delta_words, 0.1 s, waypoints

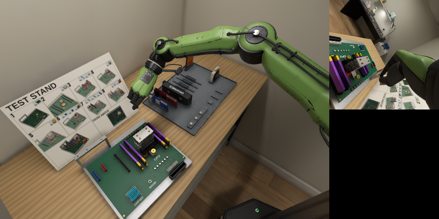R -108 534 452, -45 89 -10, -30 -26 -92, 2, tips 15 35 124, 16 58 126, 7 45 63, -10 43 56. Base. Camera 730, 0 78 63, 100 0 0

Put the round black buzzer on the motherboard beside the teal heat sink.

R left 19 near 94 tipaway 3 ccw 8 tipleft 15 close 1t501512496i502486495m500500500r500500500 B500500500
